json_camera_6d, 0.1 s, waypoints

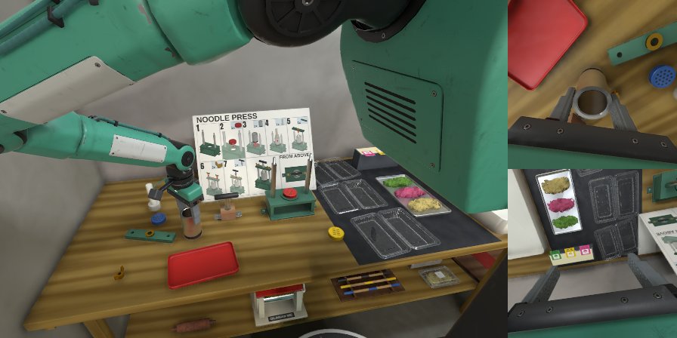R 445 -264 839, 2 85 52, -99 10 -14, 110. L -194 140 755, 3 84 54, -77 -33 55, 54. Base. Camera 1346, -2 -85 -52
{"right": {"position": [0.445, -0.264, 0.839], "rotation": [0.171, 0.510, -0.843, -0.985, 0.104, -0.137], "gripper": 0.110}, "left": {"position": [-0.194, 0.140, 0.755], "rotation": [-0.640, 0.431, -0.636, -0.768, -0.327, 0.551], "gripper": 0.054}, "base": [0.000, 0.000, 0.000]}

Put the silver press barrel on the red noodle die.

{"right": {"position": [0.446, -0.264, 0.839], "rotation": [0.171, 0.511, -0.842, -0.985, 0.103, -0.138], "gripper": 0.110}, "left": {"position": [-0.165, 0.079, 0.718], "rotation": [-0.640, 0.429, -0.638, -0.768, -0.324, 0.552], "gripper": 0.038}, "base": [0.000, 0.000, 0.000]}
